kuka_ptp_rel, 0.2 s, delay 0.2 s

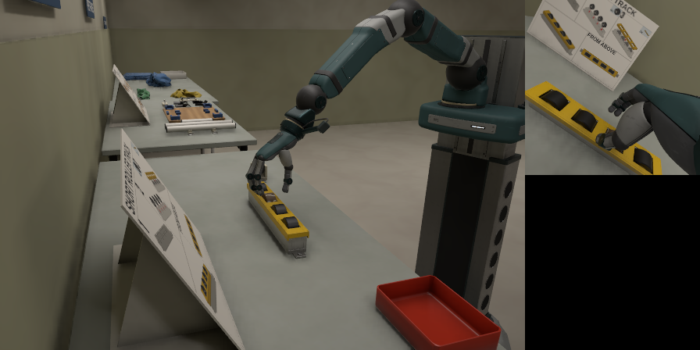R joints 9 57 72 12 17, 783 -85 951, 7 17 -98, 92 -38 0, 49, tips 16 17 124, 21 80 126, 4 82 125. Torso joints 711. Camera 1432 643 1321, -61 -72 -33, -77 64 1

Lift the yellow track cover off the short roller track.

PTP_REL {A1 -0.01, A2 1.38, A3 -0.53, A4 -0.84, A5 0.01}
GRIP(58.7)
